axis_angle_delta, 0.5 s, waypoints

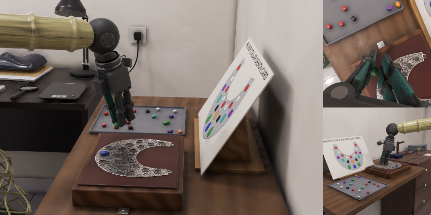R 777 -256 950, 13 22 -97, 83 -55 -1, 16. Base. Camera 1123 -1292 1380, -21 91 -35, 97 23 1

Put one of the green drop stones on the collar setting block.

position: 0.6 -7.2 -0.7; rotation: -0.01 0.00 -1.00 40.7; gripper: 0.9
base: 0.0 0.0 0.0
